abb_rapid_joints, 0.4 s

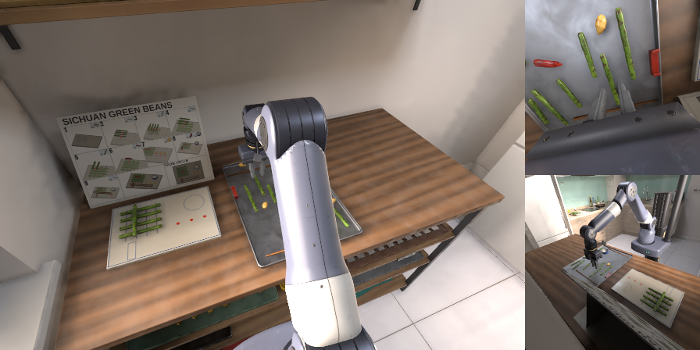R joints 4 54 58 0 69 -8, 634 -45 64, -1 0 -100, -6 100 0, 23. Torso joints 505. Base. Camera 20 129 674, 68 -21 -70, -30 -95 0
MoveAbsJ [4.5,53.5,58.2,-0.3,68.5,-7.6], vmax, fine, tool0;
g_MoveTo 23.1;
Set_torso [504.7];
Set_base [0.0,0.0,0.0];

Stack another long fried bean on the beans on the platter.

MoveAbsJ [4.7,55.7,59.0,-0.3,65.7,-7.3], vmax, fine, tool0;
Set_base [0.1,0.1,0.0];
